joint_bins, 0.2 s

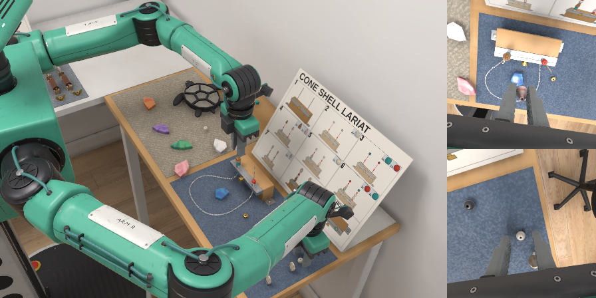R joints 104 61 -120 91 -84 73 -153, 600 -452 30, 0 0 -100, 1 -100 0, 32. L joints 98 -6 -90 73 -83 92 -95, 560 -170 167, 0 0 -100, 10 -99 0, 15. Torso joints 552. Base. Camera 147 -953 1025, 31 65 -70, 91 -42 1

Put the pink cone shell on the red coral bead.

128 128 128 128 128 128 128 73 125 112 126 103 126 127 118 1 128 128 128 128
